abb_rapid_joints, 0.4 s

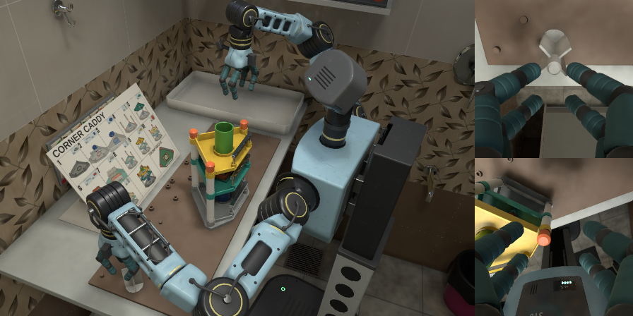R joints 139 21 -93 82 -46 109 -12, 374 -55 348, 0 0 -100, -18 -98 0, 54, tips 18 -36 131, 19 35 131, -19 35 131, -19 -35 131. L joints 124 98 -105 108 91 -109 21, 356 487 116, 0 0 -100, -98 -17 0, 23, tips 19 19 131, 19 -20 131, -19 -20 131, -19 20 131. Torso joints 611. Base. Camera -134 835 904, 38 -68 -63, -85 -52 4
T_ROB_R: MoveAbsJ [138.7,21.0,-92.8,81.7,-45.6,109.5,-12.2], vmax, fine, tool0;
T_ROB_R: g_MoveTo 54.2;
T_ROB_R: Set_thumb [18.2,-35.6,130.6];
T_ROB_R: Set_index [18.6,34.9,130.6];
T_ROB_R: Set_middle [-18.6,35.0,130.9];
T_ROB_R: Set_ring [-18.6,-35.3,130.8];
T_ROB_L: MoveAbsJ [124.0,97.7,-105.1,107.7,91.3,-108.9,20.8], vmax, fine, tool0;
T_ROB_L: g_MoveTo 22.9;
T_ROB_L: Set_thumb [19.0,19.3,131.4];
T_ROB_L: Set_index [18.6,-19.8,130.8];
T_ROB_L: Set_middle [-18.6,-19.9,131.1];
T_ROB_L: Set_ring [-18.6,19.8,131.3];
Set_torso [611.2];
Set_base [0.0,0.0,0.0];

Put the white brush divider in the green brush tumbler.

T_ROB_R: MoveAbsJ [138.6,21.0,-92.8,81.8,-45.6,109.4,-12.2], vmax, fine, tool0;
T_ROB_R: g_MoveTo 54.7;
T_ROB_R: Set_thumb [18.2,-35.8,130.6];
T_ROB_R: Set_index [18.6,35.1,130.6];
T_ROB_R: Set_middle [-18.6,35.5,130.9];
T_ROB_R: Set_ring [-18.6,-36.1,130.8];
T_ROB_L: MoveAbsJ [127.8,98.7,-110.0,108.4,90.1,-108.0,20.8], vmax, fine, tool0;
T_ROB_L: g_MoveTo 8.5;
T_ROB_L: Set_thumb [19.0,11.2,131.4];
T_ROB_L: Set_index [18.6,-12.9,130.7];
T_ROB_L: Set_middle [-18.6,-11.3,131.1];
T_ROB_L: Set_ring [-18.6,11.6,131.3];
Set_base [0.0,-0.1,0.0];
